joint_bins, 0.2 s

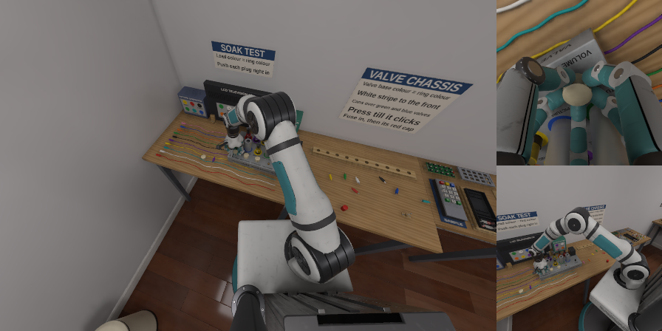R joints -24 51 83 0 45 40, 625 254 71, 1 0 -100, 96 -27 1, 22, tips 0 -20 145, 18 -6 146, 10 14 146, -13 16 145, -20 -6 145. Torso joints 724. Base. Camera 14 187 857, 55 -1 -84, -2 -100 0

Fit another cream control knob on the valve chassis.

128 129 127 128 128 128 33 128 119 132 140 124 135 135 138 135 121 138 134 116 124 135 128 128 128 128
